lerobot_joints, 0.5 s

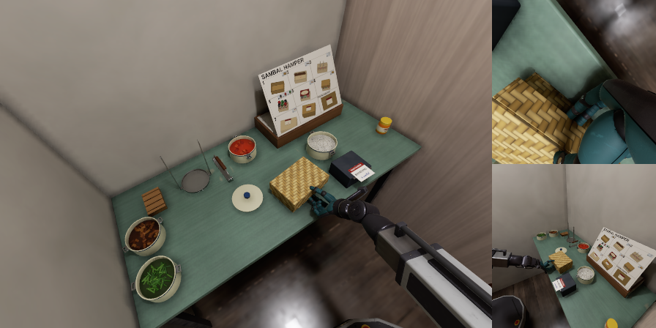R joints 31 68 61 38 -29 128, 663 -296 62, 99 -12 -10, -10 1 -99, 43, tips 15 17 122, 24 74 123, 7 75 123, -8 29 64, -17 31 56. Torso joints 699. Base. Camera 476 166 847, 49 -40 -77, -72 -69 -11
{"j1.pos": 31.0, "j2.pos": 67.7, "j3.pos": 60.9, "j4.pos": 38.2, "j5.pos": -28.7, "j6.pos": 128.1, "grip.pos": 46, "thumb_x.pos": 15.4, "thumb_y.pos": 16.6, "thumb_z.pos": 122.0, "index_x.pos": 24.4, "index_y.pos": 74.4, "index_z.pos": 122.9, "middle_x.pos": 6.7, "middle_y.pos": 74.9, "middle_z.pos": 122.8, "ring_x.pos": -7.7, "ring_y.pos": 28.8, "ring_z.pos": 64.2, "little_x.pos": -16.8, "little_y.pos": 30.7, "little_z.pos": 56.3, "t1.pos": 698.6, "forward.pos": 0.0, "left.pos": 0.0, "turn_left.pos": 0.0}

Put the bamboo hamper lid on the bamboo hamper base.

{"j1.pos": 31.0, "j2.pos": 67.8, "j3.pos": 60.6, "j4.pos": 38.1, "j5.pos": -28.8, "j6.pos": 128.1, "grip.pos": 48, "thumb_x.pos": 14.8, "thumb_y.pos": 15.5, "thumb_z.pos": 122.2, "index_x.pos": 24.4, "index_y.pos": 75.6, "index_z.pos": 122.9, "middle_x.pos": 6.6, "middle_y.pos": 75.8, "middle_z.pos": 122.8, "ring_x.pos": -8.6, "ring_y.pos": 28.8, "ring_z.pos": 64.2, "little_x.pos": -16.6, "little_y.pos": 30.8, "little_z.pos": 57.5, "t1.pos": 698.6, "forward.pos": -0.1, "left.pos": 0.0, "turn_left.pos": 0.0}
